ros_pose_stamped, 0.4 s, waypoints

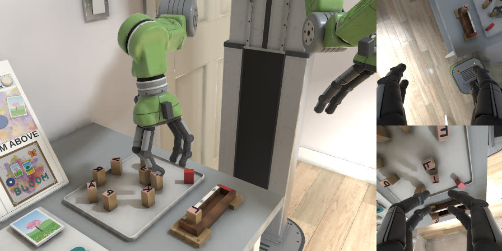R 490 -7 86, 7 22 -97, -90 43 4, 34, tips 18 -25 147, 18 25 147, -18 25 147, -18 -25 147. L 364 323 209, 26 -14 -96, -47 -88 0, 126, tips 18 74 147, 18 -74 147, -18 -74 147, -18 74 147. Camera 1004 335 485, -78 -44 -45, -50 87 0
right_pose: {position: {x: 0.4903, y: -0.0074, z: 0.0859}, orientation: {x: -0.526, y: 0.842, z: 0.077, w: 0.087}}
right_gripper: {position: 0.0344}
right_thumb: {thumb_x: 0.0184, thumb_y: -0.0254, thumb_z: 0.1468}
right_index: {index_x: 0.0184, index_y: 0.0249, index_z: 0.1467}
right_middle: {middle_x: -0.0184, middle_y: 0.0253, middle_z: 0.1468}
right_ring: {ring_x: -0.0184, ring_y: -0.0252, ring_z: 0.1465}
left_pose: {position: {x: 0.3643, y: 0.3231, z: 0.2089}, orientation: {x: 0.959, y: -0.240, z: 0.144, w: 0.035}}
left_gripper: {position: 0.1261}
left_thumb: {thumb_x: 0.0184, thumb_y: 0.0740, thumb_z: 0.1466}
left_index: {index_x: 0.0184, index_y: -0.0741, index_z: 0.1465}
left_middle: {middle_x: -0.0184, middle_y: -0.0741, middle_z: 0.1465}
left_ring: {ring_x: -0.0184, ring_y: 0.0741, ring_z: 0.1465}

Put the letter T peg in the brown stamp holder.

right_pose: {position: {x: 0.4821, y: -0.0238, z: 0.0740}, orientation: {x: -0.593, y: 0.795, z: 0.078, w: 0.103}}
right_thumb: {thumb_x: 0.0184, thumb_y: -0.0257, thumb_z: 0.1468}
right_index: {index_x: 0.0184, index_y: 0.0253, index_z: 0.1469}
right_middle: {middle_x: -0.0184, middle_y: 0.0253, middle_z: 0.1469}
right_ring: {ring_x: -0.0184, ring_y: -0.0255, ring_z: 0.1468}
left_pose: {position: {x: 0.3644, y: 0.3232, z: 0.2089}, orientation: {x: 0.959, y: -0.240, z: 0.144, w: 0.035}}
